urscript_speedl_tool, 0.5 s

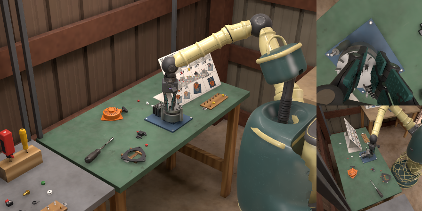R 65 1156 1993, 1 100 0, -100 1 2, 19. Base. Camera 1279, 0 50 86, 100 0 0

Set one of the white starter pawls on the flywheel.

speedl(in_tool([-0.003, 0.001, -0.036, 0.00, 0.01, 0.04]), a=5)
rq_move(222)
set_base([0.000, 0.000, 0.000])
